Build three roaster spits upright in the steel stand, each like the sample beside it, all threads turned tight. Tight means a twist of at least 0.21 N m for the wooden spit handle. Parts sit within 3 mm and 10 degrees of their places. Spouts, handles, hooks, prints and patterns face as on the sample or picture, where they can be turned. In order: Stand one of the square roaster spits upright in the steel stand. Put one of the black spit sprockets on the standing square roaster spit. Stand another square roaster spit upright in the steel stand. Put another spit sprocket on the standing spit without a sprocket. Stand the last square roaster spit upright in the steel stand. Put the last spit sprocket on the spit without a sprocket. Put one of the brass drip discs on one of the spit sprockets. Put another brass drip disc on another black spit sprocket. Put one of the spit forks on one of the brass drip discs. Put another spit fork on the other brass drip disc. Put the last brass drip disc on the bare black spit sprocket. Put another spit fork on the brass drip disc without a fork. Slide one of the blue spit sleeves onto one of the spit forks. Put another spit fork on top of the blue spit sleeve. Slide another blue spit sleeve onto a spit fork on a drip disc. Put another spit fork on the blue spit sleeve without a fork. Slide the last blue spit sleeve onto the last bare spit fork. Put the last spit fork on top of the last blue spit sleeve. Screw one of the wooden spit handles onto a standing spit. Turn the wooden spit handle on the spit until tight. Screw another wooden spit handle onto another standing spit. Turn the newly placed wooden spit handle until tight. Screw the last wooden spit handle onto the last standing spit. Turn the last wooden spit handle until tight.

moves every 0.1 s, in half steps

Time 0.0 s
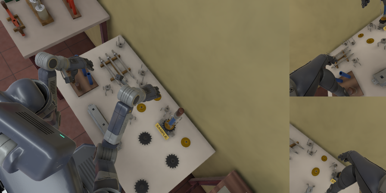C567 R523731340500600500578500562096t515488623i521606624m504606625r487607622l472604602e481733271 L444741373500600500422500438096t515512623i521394624m504394625r487393622l472396602e412749313

R501498497 L501498497
L502498499
L506500506
L518500517503502498500
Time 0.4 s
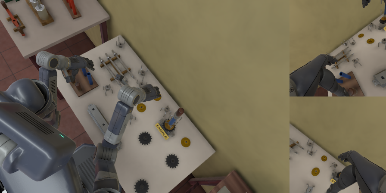C567 R524731340500600500578500562096t515488623i521606624m504606625r487607622l472604602e481733271 L445741375500600500422500438096t515512623i521394624m504394625r487393622l472396602e411748314

L532500527e475492523
L546502535504502500500e462486536
R498500497 L557506542506504498500e458482546
L568514544506504498500e456476554
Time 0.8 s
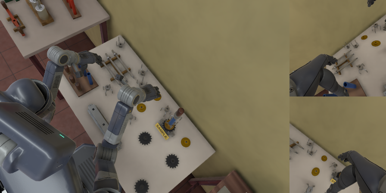C567 R523731340500600500578500562096t515488623i521606624m504606625r487607622l472604602e481733271 L457742384501600503420503440096t515512623i521394624m504394625r487393622l472396602e404746322

L576522542504504500500e454468562
L580532537504504500500e455460567
L580546532504504500500e457452570
L570558529504502502500e461446572
